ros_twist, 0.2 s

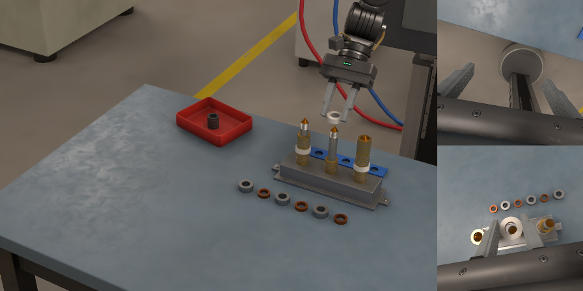R 549 -131 1043, 64 -3 -77, -4 -100 0, 34. L 346 215 1117, 0 0 -100, 0 -100 0, 110. Base. Camera 1846 272 1851, -74 -39 -55, -46 89 -1

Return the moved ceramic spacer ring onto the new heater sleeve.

right_twist: {linear: {x: 0.001, y: 0.009, z: -0.127}, angular: {x: 0.00, y: 0.00, z: 0.00}}
right_gripper: {position: 0.028}
left_twist: {linear: {x: 0.000, y: 0.000, z: 0.000}, angular: {x: 0.00, y: 0.00, z: 0.00}}
left_gripper: {position: 0.110}
cmd_vel: {linear: {x: 0.000, y: 0.000}, angular: {z: 0.00}}
